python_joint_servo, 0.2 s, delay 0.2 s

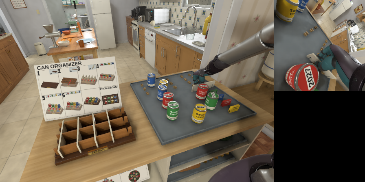R joints 34 39 16 93 13 14 -49, 620 -191 51, 3 -17 -99, 99 15 0, 2, tips 16 38 125, 21 56 126, 4 53 126, -13 50 122, -28 51 109. Torso joints 672. Base. Camera 32 382 528, 79 -22 -57, -30 -95 -5
arm.servo_j([0.601, 0.675, 0.276, 1.617, 0.226, 0.240, -0.851])
arm.gripper.move(0.002)
arm.move_thumb(0.016, 0.038, 0.125)
arm.move_index(0.021, 0.056, 0.126)
arm.move_middle(0.004, 0.053, 0.126)
arm.move_ring(-0.013, 0.050, 0.122)
arm.move_little(-0.028, 0.051, 0.109)
torso.move(0.672)
base.move(0.000, 0.000, 0.000)

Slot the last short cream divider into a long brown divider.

arm.servo_j([0.593, 0.634, 0.264, 1.608, 0.225, 0.287, -0.833])
arm.gripper.move(0.000)
arm.move_thumb(0.016, 0.051, 0.120)
arm.move_index(0.020, 0.050, 0.124)
arm.move_middle(0.004, 0.049, 0.124)
arm.move_ring(-0.012, 0.048, 0.121)
